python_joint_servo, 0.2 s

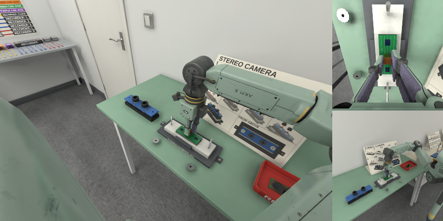R joints 30 108 -76 118 -67 93 3, 565 217 66, 0 0 -100, 100 -4 0, 16. Torso joints 587. Base. Camera 222 54 477, 59 49 -64, 63 -77 0
arm.servo_j([0.530, 1.893, -1.322, 2.060, -1.174, 1.631, 0.053])
arm.gripper.move(0.016)
torso.move(0.587)
base.move(0.000, 0.000, 0.000)

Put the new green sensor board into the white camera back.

arm.servo_j([0.530, 1.887, -1.332, 2.067, -1.183, 1.624, 0.055])
arm.gripper.move(0.012)
